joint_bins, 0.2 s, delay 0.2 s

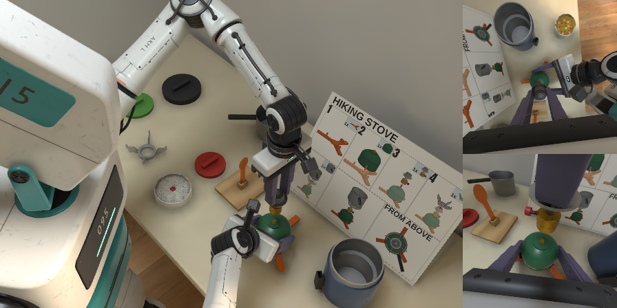R joints 77 -7 -110 82 -140 36 -125, 434 260 849, 33 64 -70, 89 -46 0, 89. L joints -44 136 41 109 117 -70 5, 434 257 1010, 0 0 -100, -65 -76 0, 34. Torso joints 384. Base. Camera 443 -428 1976, -11 63 -77, 99 16 0

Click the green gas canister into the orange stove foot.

126 127 127 126 126 127 128 151 128 128 128 128 128 128 128 43 128 128 128 128
